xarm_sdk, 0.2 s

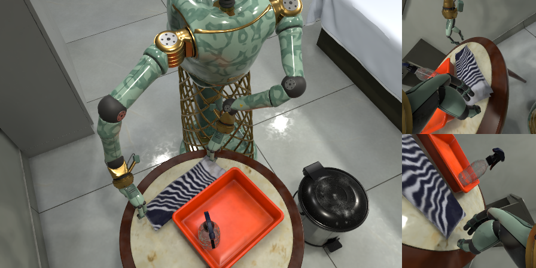R 293 -440 548, 10 -18 -98, 96 27 5, 20, tips 13 23 104, 18 56 106, 3 56 106. L 212 -115 551, 0 8 -100, -53 84 7, 20, tips 13 -23 105, 18 -56 105, 3 -55 105. Camera 768 -386 1607, -52 20 -83, 42 91 -4
right.set_servo_cartesian([293.1, -439.7, 548.3, 177.0, 11.6, 105.0])
right.set_gripper_position(215)
right.move_thumb(13.2, 22.8, 104.4)
right.move_index(17.9, 55.9, 105.5)
right.move_middle(3.2, 55.7, 105.6)
left.set_servo_cartesian([211.9, -114.9, 550.7, 176.1, 2.6, -148.0])
left.set_gripper_position(213)
left.move_thumb(12.6, -22.7, 104.8)
left.move_index(17.5, -55.8, 105.1)
left.move_middle(3.1, -55.2, 105.1)

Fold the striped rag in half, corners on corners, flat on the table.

right.set_servo_cartesian([298.2, -458.4, 580.0, 177.0, 11.7, 105.0])
right.set_gripper_position(218)
right.move_thumb(13.1, 22.6, 104.4)
right.move_index(17.9, 56.2, 105.5)
right.move_middle(3.1, 55.8, 105.6)
left.set_servo_cartesian([206.8, -95.6, 582.6, 175.9, 2.7, -148.0])
left.move_thumb(12.1, -22.9, 104.7)
left.move_index(17.4, -56.3, 105.1)
left.move_middle(3.1, -55.3, 105.0)
